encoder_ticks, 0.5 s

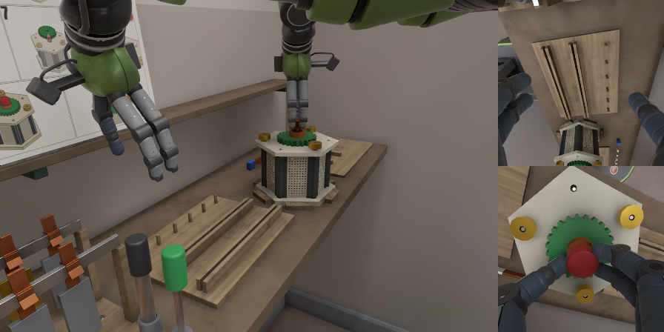R joints -39 9 83 -36 -97 -85, 449 10 167, -6 5 -100, -51 86 7, 22, tips 0 -20 145, 12 19 147, -12 19 146. L joints 36 4 94 35 -76 138, 475 402 202, -3 -21 -98, 99 -14 0, 99, tips 0 59 146, 12 -58 147, -12 -57 147. Torso joints 842. Base. Camera 102 666 351, 55 -75 -36, -81 -58 -3
1602,2155,2990,1642,939,1076,22,0,-20,145,12,19,147,-12,19,146,2454,2090,3119,2452,1187,3622,99,0,59,146,12,-58,147,-12,-57,147,842,0,0,2048

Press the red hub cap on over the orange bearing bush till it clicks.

1604,2155,2975,1645,953,1085,7,0,-7,140,12,8,143,-12,8,143,2454,2090,3118,2452,1187,3622,100,0,59,146,12,-58,147,-12,-58,147,842,0,0,2048
